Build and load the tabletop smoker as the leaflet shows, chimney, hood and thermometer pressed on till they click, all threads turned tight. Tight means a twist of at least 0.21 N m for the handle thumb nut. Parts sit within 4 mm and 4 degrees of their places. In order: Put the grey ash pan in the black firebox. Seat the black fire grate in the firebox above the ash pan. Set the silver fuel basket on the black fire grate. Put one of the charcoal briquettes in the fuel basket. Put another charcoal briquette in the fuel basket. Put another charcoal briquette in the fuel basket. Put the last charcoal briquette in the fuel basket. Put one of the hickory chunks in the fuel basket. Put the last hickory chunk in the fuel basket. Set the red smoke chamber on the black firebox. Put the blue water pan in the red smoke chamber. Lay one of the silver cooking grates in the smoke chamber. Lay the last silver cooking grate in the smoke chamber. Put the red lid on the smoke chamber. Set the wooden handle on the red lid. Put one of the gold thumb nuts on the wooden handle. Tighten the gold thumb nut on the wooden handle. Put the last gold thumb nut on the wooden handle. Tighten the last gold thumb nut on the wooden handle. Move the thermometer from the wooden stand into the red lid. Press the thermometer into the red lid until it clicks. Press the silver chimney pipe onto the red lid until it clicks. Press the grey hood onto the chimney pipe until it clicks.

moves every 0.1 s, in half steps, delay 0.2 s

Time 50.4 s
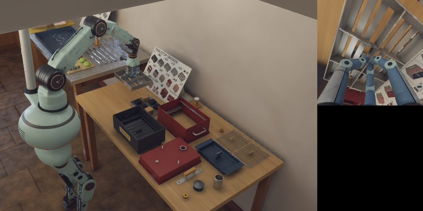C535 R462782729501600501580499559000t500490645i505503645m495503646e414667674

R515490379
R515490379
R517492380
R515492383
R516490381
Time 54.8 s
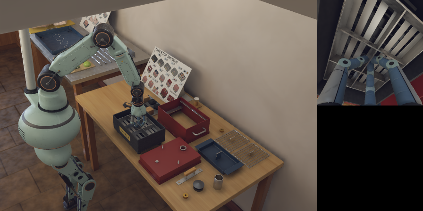C535 R476802624502600499581499559006t500486645i508505646m492505646e434663626

R500480500
R499458502500498500500
R499428511500490500500i503502500m496502500
R500410525500480500500t500499501i503502501m496503501
R499430552499460502500t500498501i503502501m496502501
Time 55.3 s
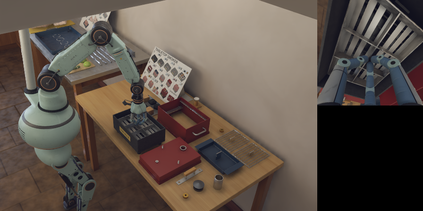C535 R476793625502600499579499561008t500487645i510506645m490505646e428657626

R498466576499442502500t500498501i502501501
R501490587499432502500i502501501
R501502587499432502500m499501500
R498506588499430502500t500499500
R498508588500432500500
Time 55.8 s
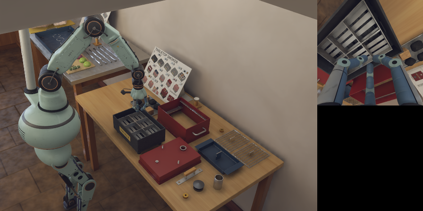C535 R476784644502600499538501592015t500485646i513508647m487507646e422652636

R498508588502432501500
R498508588501432503500
R499506586502432501500
R499506586502432501500
R499506586500432500500
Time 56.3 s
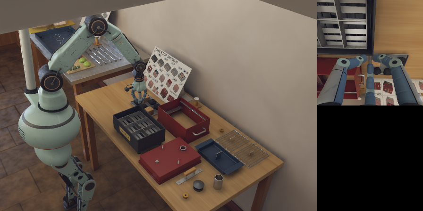C535 R475786668501600499474501597016t500484646i514508647m486508646e422656647

R498508588500430500500
R498508588502432501500
R499508586502432501500
R499508586502432501500
R498514585500434500500
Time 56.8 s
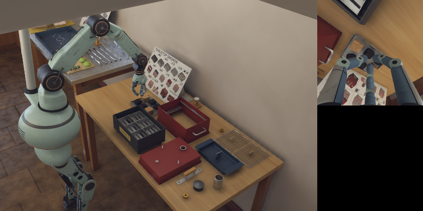C535 R474788691501600499421501562016t500484646i514508647m486508646e422663659

R499538579500438500500
R501564566502448501500
R501572541502468501500
R500562518503486499500
R499534502
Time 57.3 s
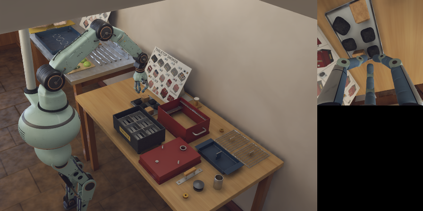C535 R474800710500600499401500516016t500484646i514508647m486508646e425677671

R499512497
hold
hold
Rt500504501i503502500m497502500
Rt500511495
Rt500512494
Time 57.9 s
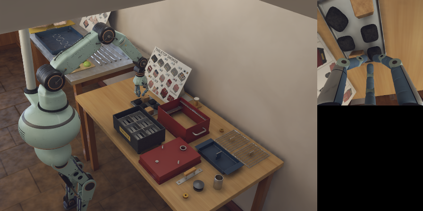C535 R474804710500600500401500514016t500484646i514508647m486508646e426679672

Rt500512493i503502499m497502499
Rt500511492i503502499m497502499
Rt500511492m497502500
Rt500510491i504502500m495502500
Rt500510491i505503501m495502501
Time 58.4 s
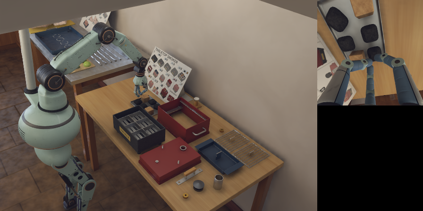C535 R474804710500600500401500515013t500502637i518511646m482511645e426679672

Rt500509491i505503501m495503501
Rt500508490i505503501m495503501
Rt500507491i505503500m495503500
Rt500507493i505503500m495503500
R502504501t500507493i505503500m495503500
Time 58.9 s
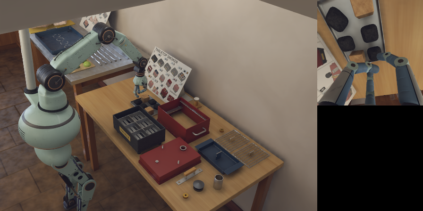C535 R474804710500600500401500515033t500516623i525514647m475514647e426679672

R501522503t500506493i505503500m495503500
R503542504i505503500m495503500
R501556503498502499500i505503500m495503500
R500558500t500501498i505503500m495503500
R500546500t500501498i505503500m495503500
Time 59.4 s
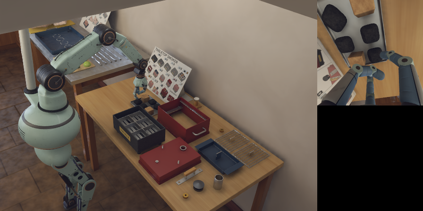C535 R474810711500600500401500515050t500525612i532519647m468519647e428685674

R501530498i505503500m496503500
R500514500t500501498i504502500m497502500
R500504500
Rt500500498
Rt500500498
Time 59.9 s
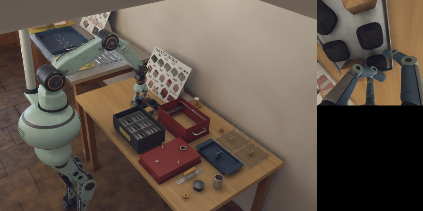C535 R474819711501600499401501515061t500527610i539522647m462522647e429691675

Rt500500498i495497500m505497500
Rt500501497
Rt500501497i495497500m505497500
Rt500501497i494497500m505497500
Rt500501497m506497500
Ri493498499m507497499
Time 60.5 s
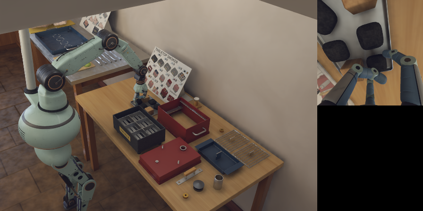C535 R474819711501600499401501515057t500528605i536520647m465520647e429690675

Ri491498499m508498499
Ri491499498m509499498
Ri490500499m510500499
hold
hold
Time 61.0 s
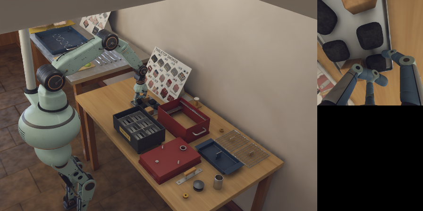C535 R474819711501600499401501515056t500528603i535519647m465519647e429690675

hold
R500488500
R500470500
R501444498
R500422491
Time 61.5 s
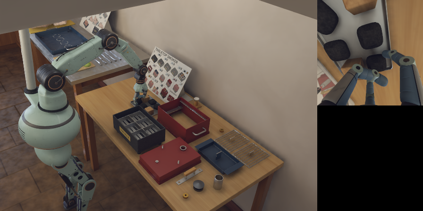C535 R474816711501600499401501515057t500529603i535521648m465519648e429688675

R501404478
R501400460
R502408437
R504424420
R506442404
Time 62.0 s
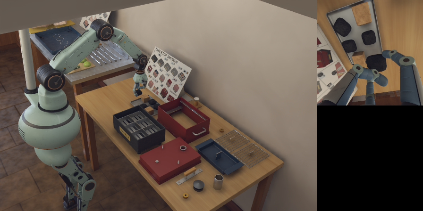C535 R475792702501600500401501515057t500529603i535521648m465519648e423669665

R505462394
R506476387
R505486385499500502500
R505490385
R507490386
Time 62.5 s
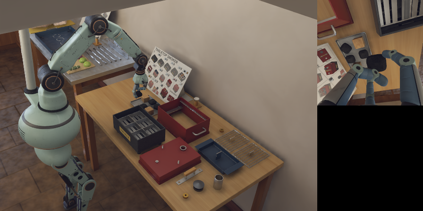C535 R476782673501600500401501515056t500528603i535521648m465519648e421656649

R505490389
R505494394
R503514427
R502530458
R501524485
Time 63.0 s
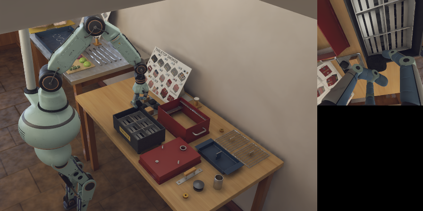C535 R478782645500600500401500515057t500529603i535521648m465519648e422652636

hold
R500500500
hold
R500504500
R500524500504498500500
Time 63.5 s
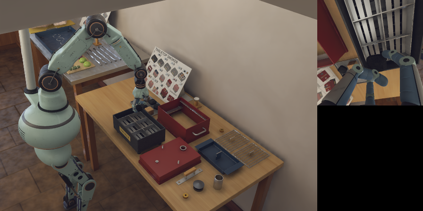C535 R478785643500600499401500515057t500529603i535521648m465519648e424654635

R497548501507494499500
R498564499505496498500
R498568499503498499500
R500552500
R500532500
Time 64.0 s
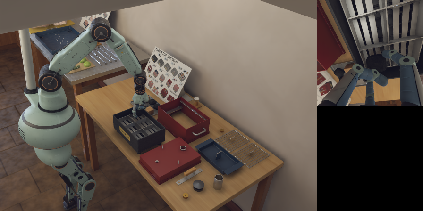C535 R478797643500600503401500513057t500529603i535521648m465519648e431661635

R500514500
hold
Ri494499499
hold
Ri504503500m498501500
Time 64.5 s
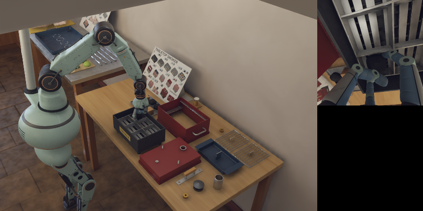C535 R478802644500600503401500512056t500528603i535521648m465519648e433664636

Rt500500499i506504500m496502500
Rm495503500
Rt500499500i506504500m497502500
Rt500500501i506504500
Ri506502500m499500500
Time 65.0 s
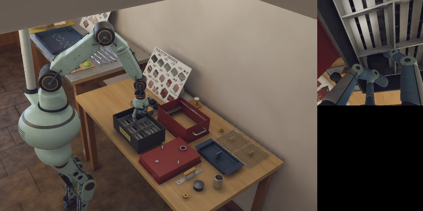C535 R478802644500600503401500513061t500528602i538523647m462521648e433664636

Rm501499500
Ri503499501m503498501
Rt500500499i501497501m504498500
Ri499496501m502499500
Ri497495500m500500499
Ri496495500m499501500
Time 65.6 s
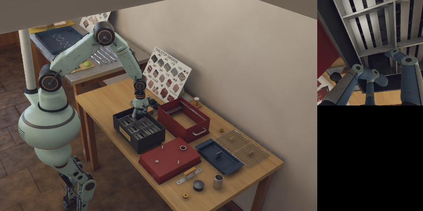C535 R478802644500600503401500513061t500529602i540523648m465520648e433664636

R500500500t500500501i497496499
R500496500i499498499
R502480501500502500500t500499500i501501499
R501458503t500500499i502504499
R500428516i503504500m499500500
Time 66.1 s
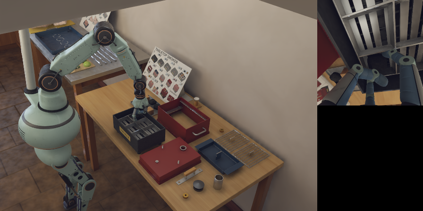C535 R478801644500600503401500513058t500529603i536519648m464520648e432663636

R505412537500498500500t500500501m499501499
R511430574t500500501i501500500
R516458606497500501500m499501499
R518482623496502503500
R517498629t500500499
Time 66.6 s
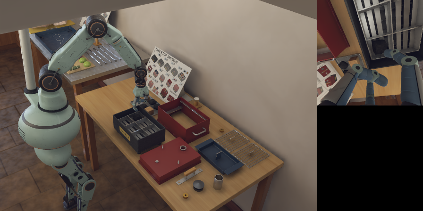C535 R479783655501600503401501513061t500528603i539523647m463521647e423655641

R517518625498502499500
R516536618498502499500
R513566598
R511588569500500500500
R507586538
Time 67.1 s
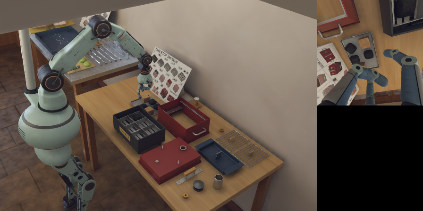C535 R483787689500600499401500515061t500528602i538523647m463521647e427668659

R501570514
R499538502
hold
R501502498
hold
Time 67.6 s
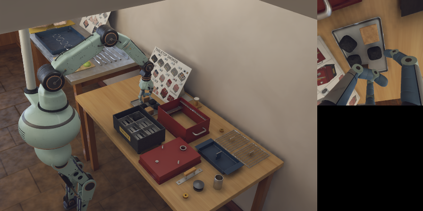C535 R484804696500600499401500515061t500528602i538523647m463521647e432680664

Rm498501500
hold
hold
hold
hold
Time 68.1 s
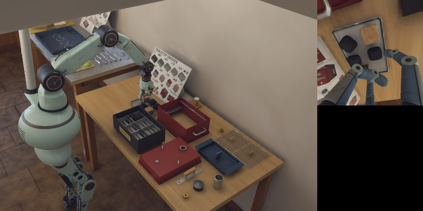C535 R484804696500600500401501515062t500528602i538523647m461522647e432680664

hold
hold
hold
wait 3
R499522502
R499544502
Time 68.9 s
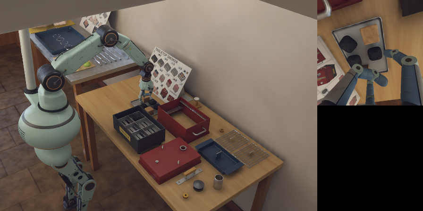C535 R484804696500600500401501515062t500528602i538523647m461522647e432680664

R501556503
R502554501
R500544500
R498530499
R500514500
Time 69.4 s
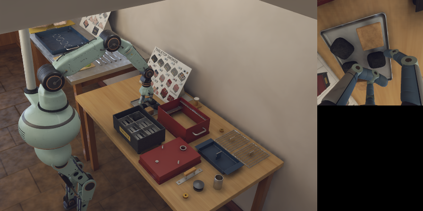C535 R484817696500600499401500515062t500528602i538523647m461522647e435689666

hold
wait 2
Ri494496500m505497500
hold
Ri494496500m505497500
Ri493496499m506497500
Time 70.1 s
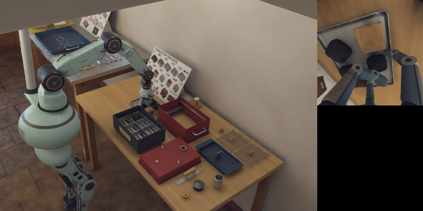C535 R484819696500600500401500515059t500528602i536521647m463521647e435690667

Ri492497499m507498500
Ri492498498m508498499
Ri491500499m509499499
Ri490501499m510500499
Ri490501498m510501498
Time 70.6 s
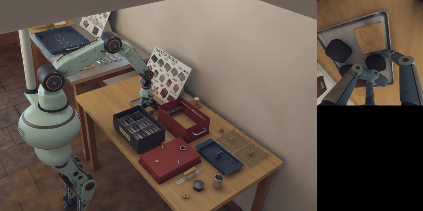C535 R484819696500600500401500515056t500528602i534518647m464520647e435690667

hold
hold
R500488500
R500470500
R499440497500502500500
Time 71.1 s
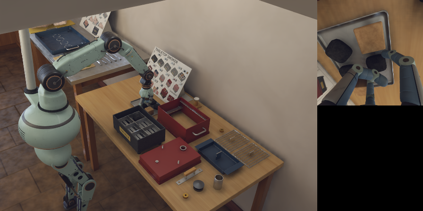C535 R484818696500600500401500515057t500528602i534520647m464521647e435690667

R495418493500506500500
R492400482500512500500
R486396467499522502500
R476404447499534502500
R468422428499546502500
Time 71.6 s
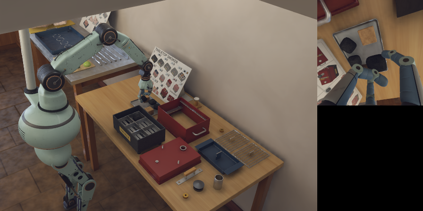C535 R483796692501600500403501524057t500528602i534520647m464522647e429672661

R465448418499552502500
R464470415499554502500
R464486415499554502500
R465492418500554500500
R465494418499554502500
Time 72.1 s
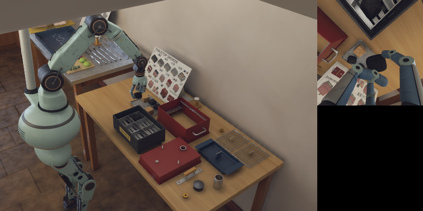C535 R474783671501600500424500565057t500528602i534520647m464522647e420655648

R461492416499554502500
R463492417497552501500
R463494417497554501500
R463494417500554500500
R465494418500552500500
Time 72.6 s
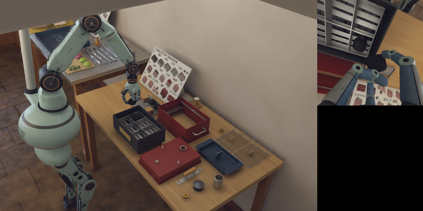C535 R464781648501600500466500594057t500528602i534520647m464522647e415647637

R465492418499554502500
R466496423499550502500
R476514444497536501500
R487530468497520501500
R493526487
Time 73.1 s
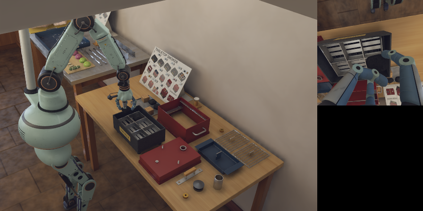C535 R455781628501600500510500600057t500528602i534520647m464522647e412643628

R497510496500502500500
hold
hold
R501524503502504501500
R500552504504506500500
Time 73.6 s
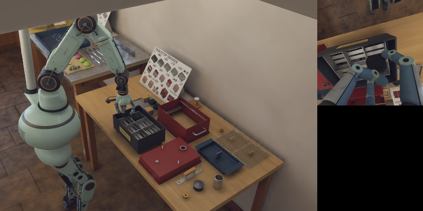C535 R454785626500600500514500599057t500528602i534520647m464522647e414645627

R499568502
R498568499502502501500
R500552500
R500534500
R500514500
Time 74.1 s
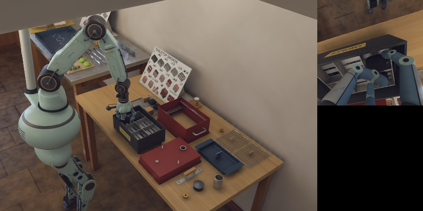C535 R454800627499600502517498599057t500528602i534520647m464522647e427655627

R500504500
Ri494500499m506499499
hold
Ri502501500m498501500
Ri503502500m496503500
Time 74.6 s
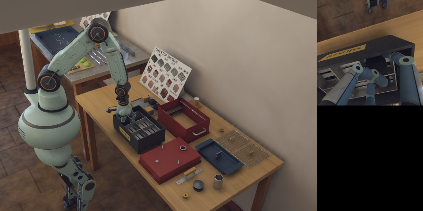C535 R454802626500600502517498599057t500528602i534520647m465521647e428656627

Ri504503500m495504500
Ri504504500m495505500
hold
Rm496504500
Ri502502501m497502501
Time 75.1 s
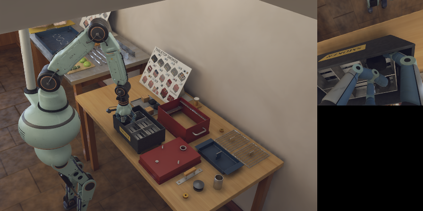C535 R454802626500600502517498599060t500528602i536522647m462523647e428656627

Ri501500501m498501501
Ri500499501m499499501
Ri498497501m500497501
hold
Ri499499499m501498499
Rm500500499
R500498500i500501499m499501499
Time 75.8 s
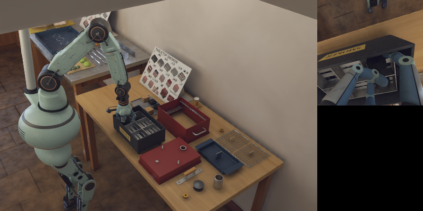C535 R454802627500600502517498599059t500528602i536520648m463522647e428656627

R500478500i500502499m499500499
R501454503500502500500i500501500
R508424520498512499500
R517412545498524499500i501500500
R534436581499542497500
R546476609501558498500i501500499m499500500
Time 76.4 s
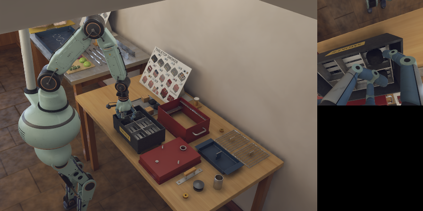C535 R456790630500600502523498597060t500528602i536521647m462522646e417647629

R554500624500566500500
R554508629501570498500
R553512630502572496500
R550512627502568496500
R554512629503568495500
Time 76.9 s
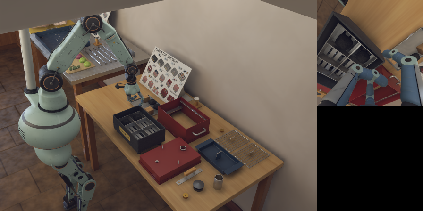C535 R468785660503600500572498570061t500528602i537521646m461522646e419652645

R554514629503570495500
R552514628505570496500
R551518625506568494500
R546542613506560494500
R539566596505550496500
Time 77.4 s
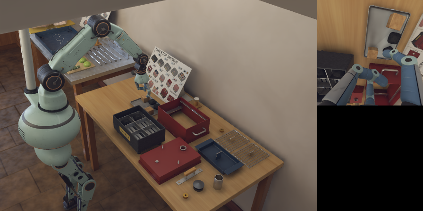C535 R482788695506600498599494512061t500528602i537521646m461522646e425669663

R525576559504532497500
R511570526504516497500
R504542505
hold
R500502500
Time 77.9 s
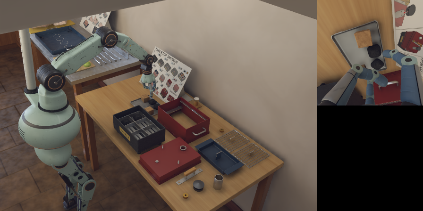C535 R488804713508600498598492480061t500528602i537521646m461522646e430687673

R500502500
Ri502501500
hold
hold
hold
